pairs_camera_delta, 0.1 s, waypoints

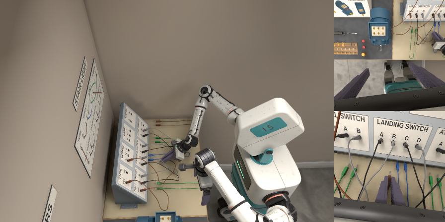R -18 306 1804, -62 52 59, -2 -76 65, 10. L 148 343 1275, 2 65 76, -17 -75 64, 128. Base. Camera 2427, -2 -65 -76

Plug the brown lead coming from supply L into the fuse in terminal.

R: position x=+43 y=-42 z=-47 rotation rx=+0.1 ry=+0.0 rz=+0.0 grip=-10 | L: position x=+0 y=+0 z=+0 | base forward=+0 left=+0 turn_left=+0.0
